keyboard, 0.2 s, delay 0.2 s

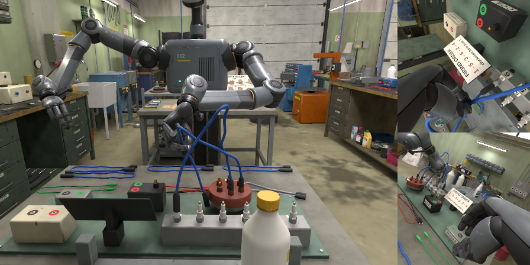R -507 246 977, 37 91 -19, 42 -34 -84, 24, tips 17 27 124, 25 67 124, 6 67 124, -13 40 67. L -41 241 667, 36 52 -78, 93 -26 26, 0, tips 17 -40 124, 24 -50 125, 6 -45 121, -14 -43 56. Base. Camera 473, 0 28 96, 100 1 0

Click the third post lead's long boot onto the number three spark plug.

R> x1
